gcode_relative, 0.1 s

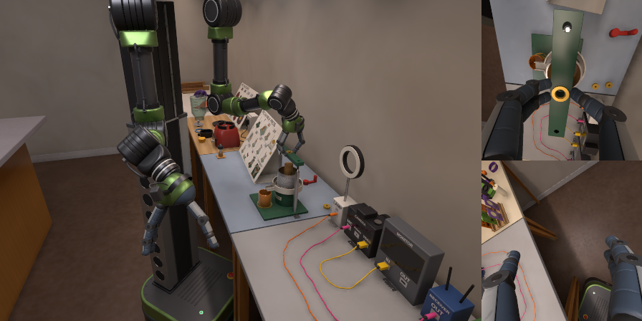R 461 -519 309, 36 -36 -86, -89 -42 -19, 126, tips 0 -75 146, 12 74 147, -12 74 147. L 421 188 252, -4 -5 -100, 67 74 -6, 25, tips 0 20 144, 12 -23 146, -12 -23 146. Base. Camera 833 -878 745, -47 77 -43, 86 52 0

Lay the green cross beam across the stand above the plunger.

T2 G91 G1 X0.0 Y0.0 Z0.0 A0.0 B0.0 C0.0 S10.2
